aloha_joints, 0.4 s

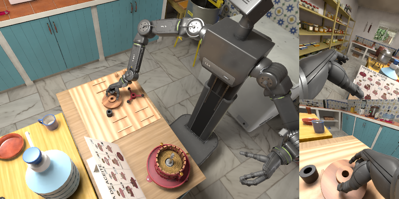R joints 39 67 -86 89 -2 -42 158, 490 -443 864, 47 24 -85, 44 -90 -1, 42, tips 12 2 105, 12 76 105, 5 37 62, -8 34 55, -18 33 50. L joints -1 52 31 125 71 -61 64, 486 344 1277, 49 -73 -49, -86 -49 -12, 81, tips 13 10 103, 18 -89 104, 3 -89 105, -11 -90 102, -24 -88 86. Torso joints 868. Base. Camera 907 260 1960, -44 -39 -81, -73 68 6
[-0.017, 0.915, 0.547, 2.183, 1.232, -1.062, 1.120, 1.00, 0.013, 0.010, 0.103, 0.018, -0.089, 0.104, 0.003, -0.089, 0.105, -0.011, -0.090, 0.102, -0.024, -0.088, 0.086, 0.676, 1.177, -1.506, 1.553, -0.043, -0.732, 2.753, 0.52, 0.012, 0.002, 0.105, 0.012, 0.076, 0.105, 0.005, 0.037, 0.062, -0.008, 0.034, 0.055, -0.018, 0.033, 0.050, 0.868, 0.000, 0.000, 0.000]

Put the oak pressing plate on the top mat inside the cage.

[-0.017, 0.915, 0.548, 2.183, 1.232, -1.062, 1.120, 1.00, 0.013, 0.010, 0.103, 0.018, -0.089, 0.104, 0.003, -0.089, 0.105, -0.011, -0.090, 0.102, -0.024, -0.088, 0.086, 0.654, 1.131, -1.499, 1.491, -0.072, -0.719, 2.776, 0.51, 0.012, 0.002, 0.105, 0.013, 0.077, 0.105, 0.005, 0.037, 0.063, -0.009, 0.034, 0.055, -0.017, 0.033, 0.050, 0.868, 0.000, 0.000, 0.000]
